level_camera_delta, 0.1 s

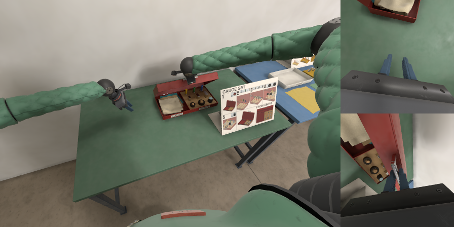R 124 547 768, 15 78 60, -27 -55 79, 11. L -245 643 604, 38 90 20, 33 7 -94, 29. Base. Head -14 49. Camera 794, 0 76 65, 100 0 0

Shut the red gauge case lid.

R508518480504499501498 L500500500 B500500500
